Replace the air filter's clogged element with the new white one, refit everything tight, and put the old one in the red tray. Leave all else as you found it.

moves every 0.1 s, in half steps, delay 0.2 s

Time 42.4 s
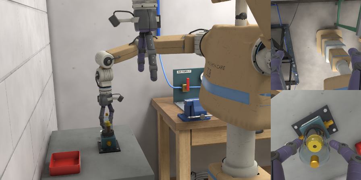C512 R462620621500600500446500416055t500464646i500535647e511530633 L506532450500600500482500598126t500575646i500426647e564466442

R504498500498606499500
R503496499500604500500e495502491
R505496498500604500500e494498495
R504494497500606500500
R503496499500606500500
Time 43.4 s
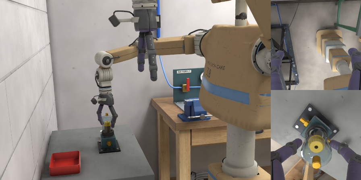C512 R462620621500600500433500574055t500464646i500535647e511532632 L506532450500600500482500598126t500575646i500426647e564466442

R505496498500534500500
R506498501500514500500
hold
R504496497500500500500
hold
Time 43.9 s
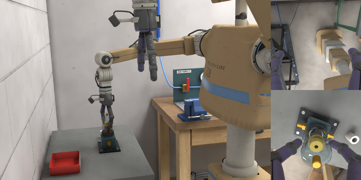C512 R463620621500600500453500588055t500464646i500535647e512535633 L506532450500600500482500598126t500575646i500426647e564466442

Rt500501500i500499500
R504498497t500505500i500495500
R504500497500498500500
Rt500505500i500495500
Rt500505500i500500499
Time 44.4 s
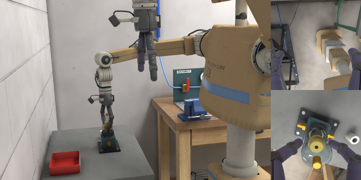C512 R462620621500600500453500588050t500467646i500533647e511535632 L507532450500600500482500598126t500575646i500426647e564466442

Rt500501500i500498500
Rt500514496i500477494
R504498497499472502500t500526490i500458483
R504496497499428502500t500534485i500450474
R504496497500402500500e495476491
R504496497500396500500t500534485i500450474e492466489
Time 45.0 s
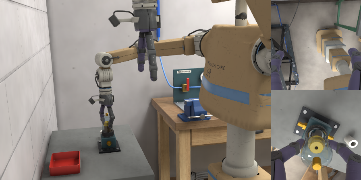C512 R462621621500600500431500573043t500471645i500530646e512535633 L507532450500600500482500598126t500575646i500426647e564466442

R502494496500396500500
R502494496500398500500
R502494496500396500500
R502494496499394502500
R502496496499394502500
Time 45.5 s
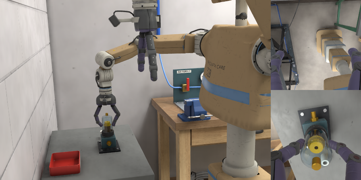C512 R463620621501600500402501482042t500471645i500530646e511529632 L507532450500600500482500598126t500575646i500426647e564466442

R500494496500394500500
R501494494502394501500
R501494494499394502500
R501494494499394502500
R501494494500396500500e492498489
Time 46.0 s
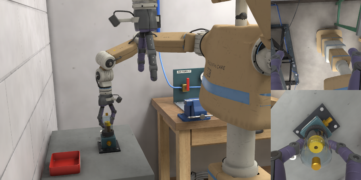C512 R463620621501600500463500407042t500471645i500530646e511525631 L506532450500600500482500598126t500575646i500426647e564466442

R501494494500394500500e494504490
R502496492499396502500e498506495
R502494492499394502500e497504496
R502494492500396500500e493502492
R502494492500396500500e494502490
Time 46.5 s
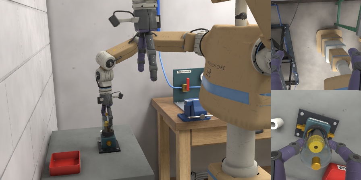C512 R463620621500600500550500413042t500471645i500529646e510525631 L506532450500600500482500598126t500575646i500426647e564466442

R502494492500392500500e495504493
R504496493499396502500e500506496
R504494493499396502500e499502497
R504494493500396500500e495500491
R504494493500394500500e496500489
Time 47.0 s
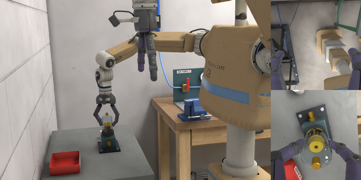C512 R462620621500600501600500505042t500471645i500530646e510525631 L506532450500600500482500598126t500575646i500426647e564466442

R504494493500396500500e496506494
R505494494500396500500e498506495
R505496494498394499500e496506494
R505496494498396499500e495500493
R505494494500394500500e495498493
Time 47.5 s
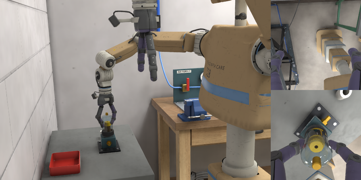C512 R462620621500600501558499582042t500471645i500530646e510525631 L506532450500600500482500598126t500575646i500426647e564467442

R505494494500396500500e495496493
R504494495500404500500
R504494495500422500500
R503494495499432502500e495484484
R504492497499448502500e493470479
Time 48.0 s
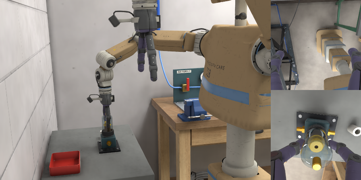C512 R462620621500600500461500592042t500471645i500530646e510523630 L507532449500600500482500598126t500575646i500426647e564466442

R505490498500474500500e494474481
R504490497500494500500e495494488
hold
hold
hold
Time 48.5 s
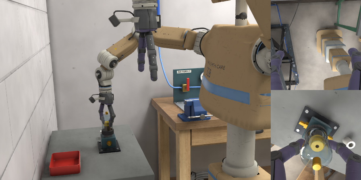C512 R462619620500600500440500580042t500471645i500530646e510518628 L507532449500600500482500598126t500575646i500426647e564466442

hold
R504474497500512500500
R504448497500528500500e507484508
R503426499500556500500e511486514
R505412498500582500500e509482509
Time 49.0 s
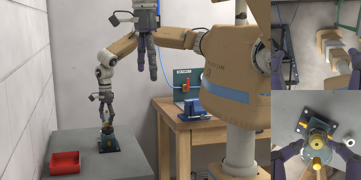C512 R462615621500600500446500584042t500471645i500530646e510517629 L506532450500600500482500598126t500575646i500426647e564466442

R510408489501598498500e508474502
R517414475499604497500e505468494
R529436450499604497500e505472494
R541462429501604498500e503474490
R545492426501604498500e496490489
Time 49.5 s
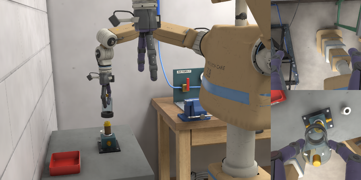C512 R465592615499600500535501594042t500471645i500530646e515508633 L507532450500600500482500598126t500575646i500426647e564467442

R539522434499602497500e490508488
R532552449498606499500e483524485
R523574462500606500500e481540489
R518586473498604499500
R516588477498604499500
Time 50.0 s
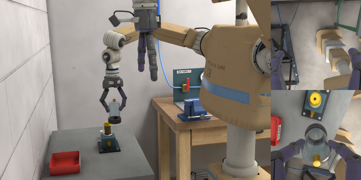C512 R474602600500600501598500521042t500471645i500530646e512512631 L507532449500600500482500598126t500575646i500426647e564466442

R515592478500606500500
R515592478499604502500
R512584484499594502500
R509572491499580502500
R504552495499552502500
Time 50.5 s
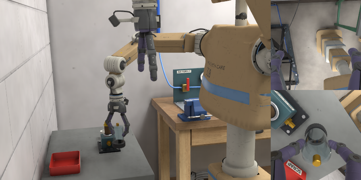C512 R477628594501600500573500432042t500471645i500530646e509530628 L507532449500600500482500598126t500575646i500426647e564466442

R503530499499524502500
R502512501500508500500
hold
hold
hold
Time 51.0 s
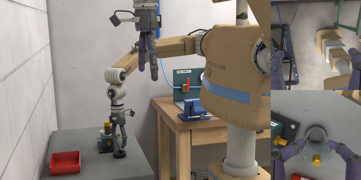C512 R477635594500600500553500415042t500471645i500530646e508536626 L507532449500600500482500598126t500575646i500426647e563466442

R504508500500502500500t500527490i500461484
Rt500509498i500485497
Rt500499500i500501500
Rt500497500i500503500
Rt500496500i500504500
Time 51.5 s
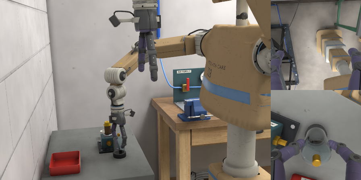C512 R477635594500600500552499415044t500470645i500530646e509536627 L507532449500600500482500598126t500575646i500426647e563467442

R503496499t500494500i500505500
R504476497502504501500t500494501i500505501
R504456495502514501500t500497501i500503501
R505440498500536500500
R504432500500560500500
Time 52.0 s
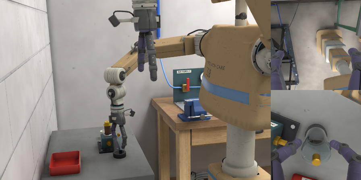C512 R477633593500600500550500413058t500463646i500537646e508536627 L506532450500600500482500598126t500575646i500426647e564466442

R503432499500580500500e502458505
R500438500498592499500e500448500
R498444508499598497500e502452501
R494456517501600498500e503470504
R484470532501600498500e504478502
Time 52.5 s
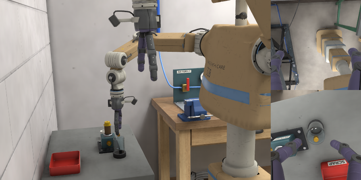C512 R477615594500600499475499403058t500463646i500537647e510523631 L507532449500600500482500598126t500575646i500426647e564466442

R476482544500598500500e505486504
R476488548500598500500
R475488550500598500500e504500506
R474490552500598500500e500498500
R474490549500598500500e498506499
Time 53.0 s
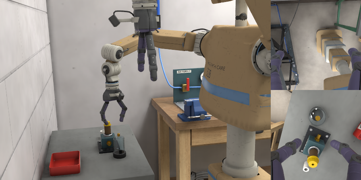C512 R471611606500600499406500465058t500463646i500537647e512521634 L506532450500600500482500598126t500575646i500426647e564467443

R476492548502598501500e498510499
R477494547502600501500e495512493
R482506536502598501500e492518489
R490520524502592501500e491526491
R497526512502572501500
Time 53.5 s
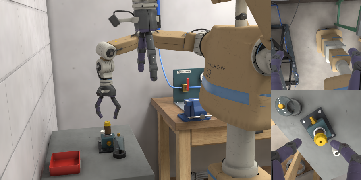C512 R463610619500600500417500556058t500463646i500537647e512523634 L506532450500600500482500598126t500575646i500426647e564467442

R500522500501552503500e495542496
R504518497499538502500e497556496
R506510501500520500500e499544493
Re495518491
hold
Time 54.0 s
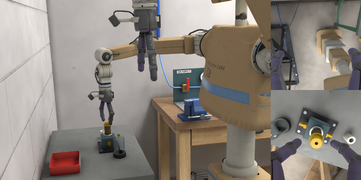C512 R462617621500600500451500587058t500463646i500537647e512534633 L507532450500600500482500598126t500575646i500426647e564466442

R504496495500500500500
Rt500505500i500495500
R504498497500498500500
Rt500505500i500495500
Rt500505500i500494500
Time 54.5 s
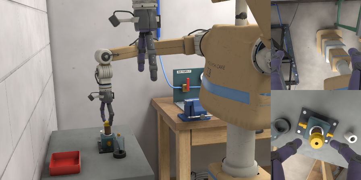C512 R462617621500600500451500587052t500466646i500534647e512534633 L507532450500600500482500598126t500575646i500426647e564466442

Rt500505500i500494500
Rt500505500i500494500
Rt500505500i500494500
Rt500505500i500494500
Rt500505500i500494500
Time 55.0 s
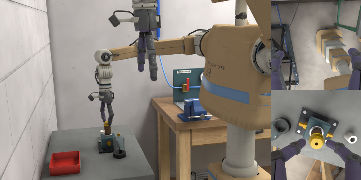C512 R462617621500600500451500587037t500474646i500527647e512534633 L507532450500600500482500598126t500575646i500426647e564466442

Rt500505500i500494500
Rt500505500i500494500
Rt500505500i500494500
Rt500505500i500499499
Rt500501500i500497499
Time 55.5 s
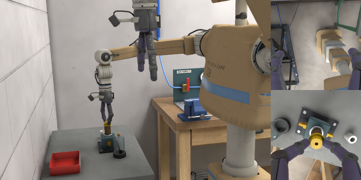C512 R462617621500600500451500587022t500481646i500520647e512534633 L506532450500600500482500598126t500575646i500426647e564466442

Rt500513494i500477490
Rt500525487i500460478
Rt500532481i500452467
Ri500453468
R504496497500488500500
R504494497500450500500e495478493
R504494497501414503500e495462496 Le497502510
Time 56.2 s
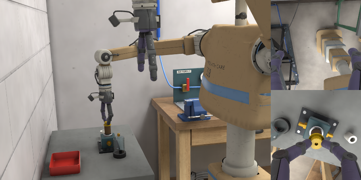C512 R462617621500600500450500587017t500484645i500518646e512534633 L506532450500600500482500598126t500575646i500426647e564466442

R504494497499398502500
R502494496500396500500e490474488
R502494496500394500500
R502494496500394500500
R502494496500396500500
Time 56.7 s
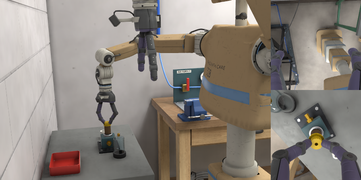C512 R463617621500600500402500520017t500484645i500518646e511526633 L507532450500600500482500598126t500575646i500426647e564466442

R502494496500398500500
R502494496500394500500
R500494496499394502500
R501494494499394502500e496498494
R501494494500396500500
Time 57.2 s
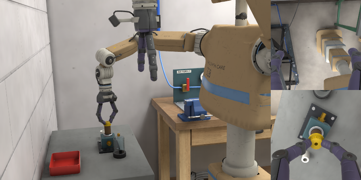C512 R463617621501600500423500436017t500484645i500517646e511524632 L506532450500600500482500598126t500575646i500426647e564466442

R501494494500396500500e494502490
R501494494500396500500
R503494495499396502500e497498492
R501494494499396502500e496504498
R501494494499396502500
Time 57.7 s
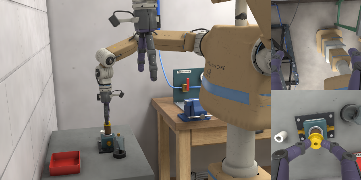C512 R463617621501600500512500401017t500483645i500517646e511523631 L506532450500600500482500598126t500575646i500426647e564466442

R504494493500394500500e495502493
R504494493502394501500e496506494
R504494493500394500500e495504496
R504494493499394502500e498500495
R504494493499398502500e498502495
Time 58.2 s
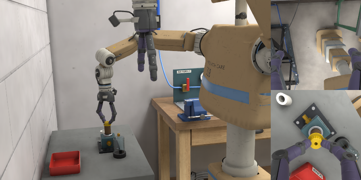C512 R463617621501600501590500456017t500483645i500517646e511523631 L506532450500600500482500598126t500575646i500426647e564466442

R504494493500398500500e495504496
R504494493500396500500e495502496
R504494493500396500500e495502496
R505494494500394500500e496504494
R505494494500396500500e496504498
